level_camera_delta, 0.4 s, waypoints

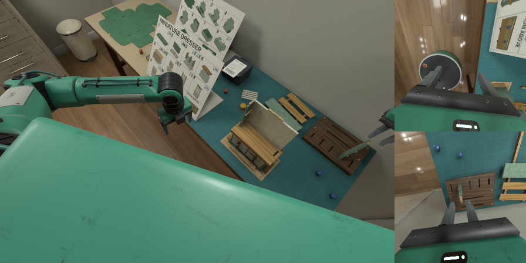R 613 554 265, 0 100 0, -66 0 75, 26. L -77 609 349, 0 100 0, 85 0 53, 90. Base. Camera 752, 0 88 47, 100 0 0

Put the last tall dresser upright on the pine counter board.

R497567501500500500500 L500500500
